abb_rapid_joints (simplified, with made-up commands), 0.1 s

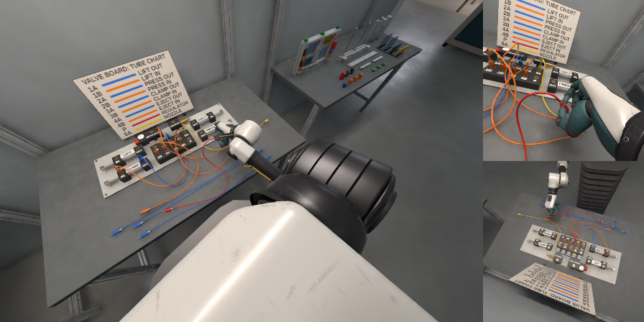R joints -14 22 124 11 -58 43, 420 -288 113, 27 28 -92, 91 -38 15, 3, tips 18 34 107, 19 58 108, 7 45 63, -10 43 56, -22 42 51. Torso joints 429. Base. Head -45 60. Camera 38 -52 695, 35 -35 -87, -71 -71 0
MoveAbsJ [-14.1,22.4,123.7,10.8,-58.4,43.1], v10, fine, tool0;
g_MoveTo 2.6;
Set_thumb [18.0,33.5,106.5];
Set_index [18.6,57.7,108.1];
Set_middle [6.8,44.6,63.0];
Set_ring [-10.0,42.9,55.8];
Set_little [-21.8,41.6,51.0];
Set_torso [429.0];
Set_base [0.0,0.0,0.0];
Set_head [-44.9,60.0];

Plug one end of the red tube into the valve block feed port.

MoveAbsJ [-8.1,16.1,124.1,17.6,-63.4,40.0], v300, fine, tool0;
g_MoveTo 0.0;
Set_thumb [19.0,43.0,102.0];
Set_index [20.5,48.2,102.6];
Set_middle [6.8,44.5,63.2];
Set_ring [-9.9,42.5,56.0];
Set_little [-21.4,41.3,51.3];
Set_base [0.0,-0.1,0.0];
